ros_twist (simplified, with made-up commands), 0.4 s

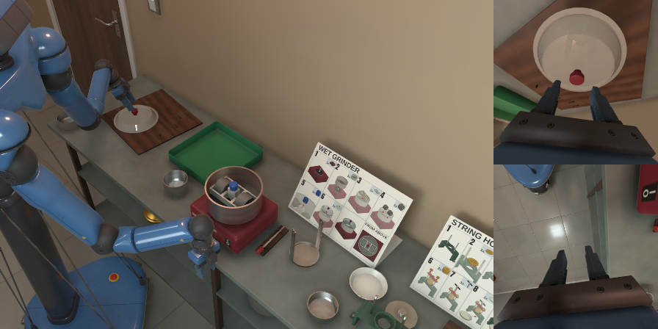R 568 -268 918, 0 0 -100, 73 68 0, 36. L 202 700 888, 41 0 -91, 0 100 0, 56. Base. Camera 656 -1190 2278, 4 72 -69, 100 -5 0

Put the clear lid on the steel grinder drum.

right_twist: {linear: {x: 0.000, y: 0.000, z: 0.000}, angular: {x: 0.00, y: 0.00, z: 0.00}}
right_gripper: {position: 0.036}
left_twist: {linear: {x: 0.003, y: 0.001, z: -0.023}, angular: {x: -0.01, y: -0.01, z: 0.00}}
left_gripper: {position: 0.056}
cmd_vel: {linear: {x: 0.000, y: 0.000}, angular: {z: 0.000}}
